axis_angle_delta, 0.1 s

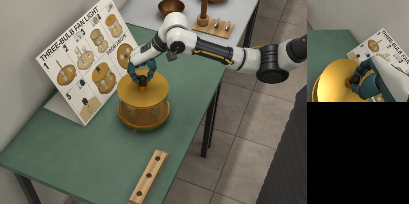R 555 -344 186, 1 1 -100, 100 4 1, 17, tips 16 30 124, 23 64 125, 5 60 125, -10 43 56, -22 41 51. Base. Camera 510 588 1115, 1 -66 -75, -100 0 -1

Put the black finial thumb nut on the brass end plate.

position: 0.0 0.1 -0.1; rotation: -0.01 0.00 -1.00 27.6; gripper: 0.2; thumb: 0.2 2.7 -1.0; index: -0.2 -1.6 -0.5; middle: 0.1 -1.0 -0.5; ring: 0.0 -0.1 0.0; little: 0.0 0.0 0.0
base: 0.0 0.0 0.0
